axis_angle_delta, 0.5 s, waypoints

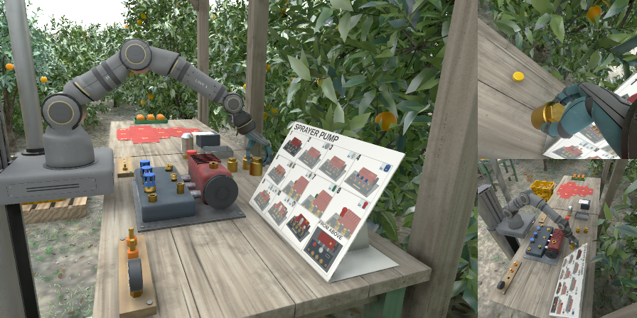R 631 -104 119, -10 2 -100, 96 -25 -10, 36, tips 13 15 104, 20 63 105, 5 63 105. Base. Camera 204 -1040 412, 35 90 -27, 94 -35 3

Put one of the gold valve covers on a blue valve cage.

position: 0.0 -0.1 0.0; rotation: 0.81 0.58 -0.09 0.2; gripper: 2.2; thumb: 0.2 2.8 -0.8; index: -0.2 -1.3 -0.3; middle: 0.0 -1.5 -0.5
base: -1.1 3.8 0.0
